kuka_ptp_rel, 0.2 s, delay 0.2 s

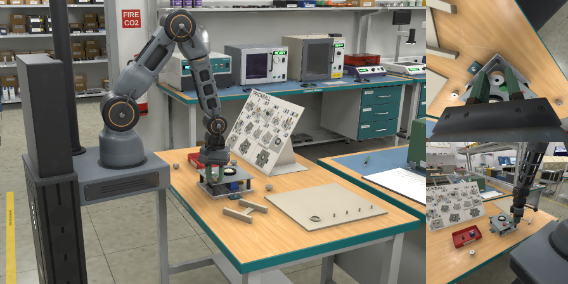R joints 12 30 135 1 14 -61, 364 -62 86, 1 0 -100, -74 67 0, 32. Torso joints 555. Base. Camera -352 -1328 666, 47 83 -30, 87 -49 0

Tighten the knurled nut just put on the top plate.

GRIP(15.1)
